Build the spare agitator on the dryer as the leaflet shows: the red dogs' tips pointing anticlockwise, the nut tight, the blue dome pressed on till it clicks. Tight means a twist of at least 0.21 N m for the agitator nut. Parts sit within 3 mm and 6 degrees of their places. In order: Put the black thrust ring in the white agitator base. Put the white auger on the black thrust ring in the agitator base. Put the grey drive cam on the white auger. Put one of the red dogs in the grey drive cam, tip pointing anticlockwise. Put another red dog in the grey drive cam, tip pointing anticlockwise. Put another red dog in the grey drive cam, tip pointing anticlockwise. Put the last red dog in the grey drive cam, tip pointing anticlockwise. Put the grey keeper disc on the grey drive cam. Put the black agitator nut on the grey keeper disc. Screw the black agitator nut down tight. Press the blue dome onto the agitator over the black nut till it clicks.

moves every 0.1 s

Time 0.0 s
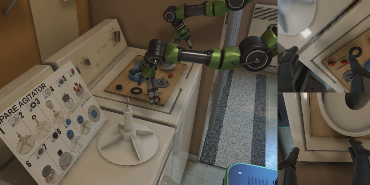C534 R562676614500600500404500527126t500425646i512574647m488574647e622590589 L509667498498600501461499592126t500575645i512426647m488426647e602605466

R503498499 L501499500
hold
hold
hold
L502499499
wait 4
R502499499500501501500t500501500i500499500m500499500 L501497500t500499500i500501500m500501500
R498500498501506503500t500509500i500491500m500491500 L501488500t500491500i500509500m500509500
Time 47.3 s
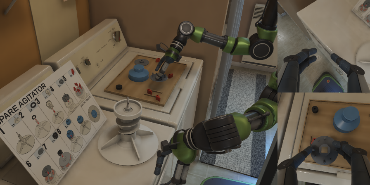C534 R524666538454588506518503598057t500462645i512530646m488541647e638628534 L516660376454587481462500592036t500527646i512474647m488474647e612628426

R481468447490499500500
R481468447491499500500
R480469447492499500500
R480469446493500500500
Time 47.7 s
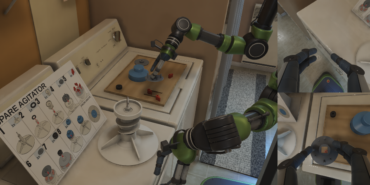C534 R517655519454589496517513598057t500462645i512530646m488541647e631628534 L516660376454587481462500592036t500527646i512474647m488474647e612628426

R480469446493500501500
R481470446493500501500
R481470446494500501500
R481470445495500501500
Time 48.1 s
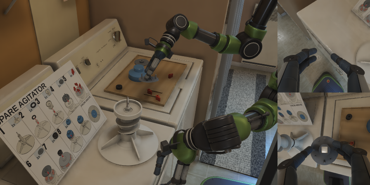C534 R509645500453588490517520596057t500462645i512530646m488541647e622626531 L516660376454587481462500592036t500527646i512474647m488474647e612628426

R481470445496500501500
R481471445
R481472445499501500500
R481472444501502500500
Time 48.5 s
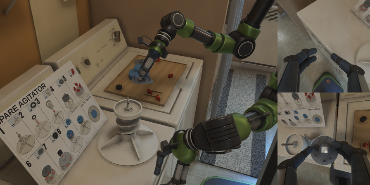C534 R502636480453588489518522596057t500462645i512530646m488541647e611622525 L516660376454587481462500592036t500527646i512474647m488474647e612628426

R481473443504503500500
R481474442507503501500
R482477442511504501500
R483481444514504501500
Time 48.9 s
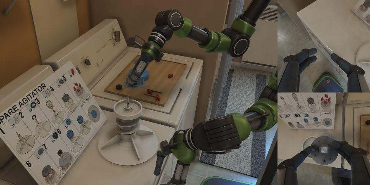C534 R494628460453588500522512597057t500462645i512530646m488541647e599615513 L516660376454587481462500592036t500527646i512474647m488474647e612628426

R486486450516505500500
R489491458515504500500
R493497470512503501500
R497504483507502501500
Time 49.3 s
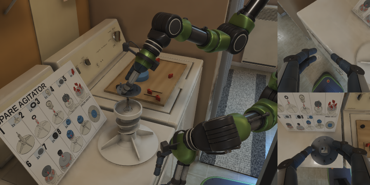C534 R490625447454587517527495596057t500462645i512530646m488541647e590605500 L516660376454587481462500592036t500527646i512474647m488474647e613628426

R499507493
R501505499
hold
hold
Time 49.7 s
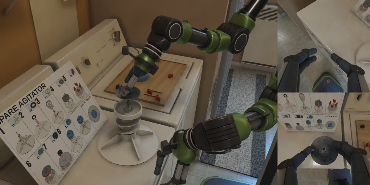C534 R490627446454587519528494596057t500462645i512530646m488541647e590604498 L516660376454587481462500592036t500527646i512474647m488474647e613628426

hold
R501508500501500500500
R500518500502499500500
R500526500
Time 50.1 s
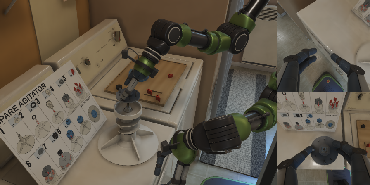C534 R489631445454586520527493596057t500462645i512530646m488541647e590604498 L516660376454587481462500592036t500527646i512474647m488474647e613628426

R500529500501499499500
R501526501
R502520501
R502512501
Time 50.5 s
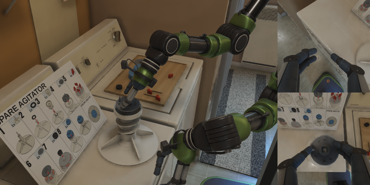C534 R489640445454587520527492596057t500462645i512530646m488541647e591605498 L516660376454587481462500592036t500527646i512474647m488474647e613628426

hold
hold
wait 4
R502498502
hold
